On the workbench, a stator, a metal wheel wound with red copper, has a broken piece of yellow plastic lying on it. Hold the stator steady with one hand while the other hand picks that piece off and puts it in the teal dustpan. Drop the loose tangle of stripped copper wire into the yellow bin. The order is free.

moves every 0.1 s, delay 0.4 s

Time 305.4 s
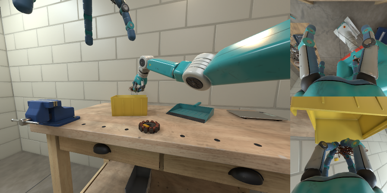C507 R487514422471575560425443534012t500491622i515500622m500517621r483500622e546491334 L478477296500600500585500553126t500573623i573500623m500427623r427500623e426434247

hold
hold
hold
R501498499
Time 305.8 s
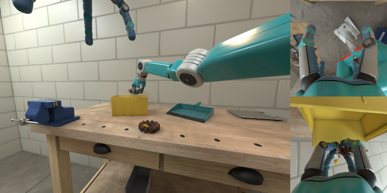C507 R486517424471574560425443534012t500491622i515500622m500517621r483500622e542490333 L478477296500600500585500553126t500573623i573500623m500427623r427500623e426434247

Rt500501500i499500500m500499500r501500500
Rt500499500i499500500m500499500r501500500
Rt500498500i502500500m500502500r498500500
Rt500497500i503500500m500503500r497500500
Rt500496500i505500500m500504500r495500500
Rt500488501i509500501m500509501r491500501
Rt500480501i517500501m500517501r483500501
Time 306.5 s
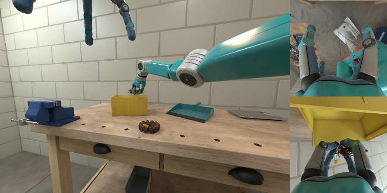C507 R486517424471574560425443534013t500491622i515500622m500517622r483500622e542490333 L478477296500600500585500553126t500573623i573500623m500427623r427500623e426434247

Rt500474501i523500501m500524501r476500501
Rt500476500i523500500m500524501r477500501
Ri514500500m500514500r486500500
Rm500505500r495500500
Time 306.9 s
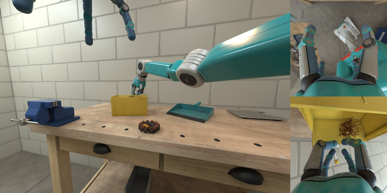C507 R486517424471574560425443534029t500482623i522500623m500524622r476500622e542490333 L478477296500600500585500553126t500573623i573500623m500427623r427500623e426434247

hold
Rt500499500
Ri501500500
hold
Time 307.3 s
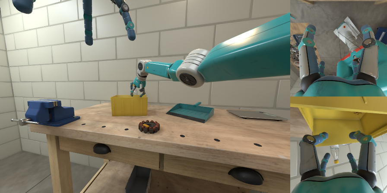C507 R486517424471574560425443534079t500455623i545500623m500547623r453500623e542490333 L478477296500600500585500553126t500573623i573500623m500427623r427500623e426434247

hold
hold
Re504494502
R500499499e506490503
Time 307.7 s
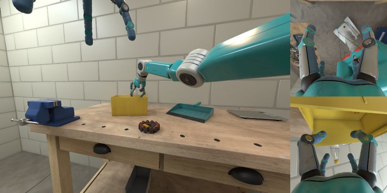C507 R486517424471574560425443534080t500454623i546500623m500547623r453500623e542490333 L478477296500600500585500553126t500573623i573500623m500427623r427500623e426434247

Re506490502
Re504491502
R500498499e503490502
R501500498e504490502
R501499498499500500500e502489501
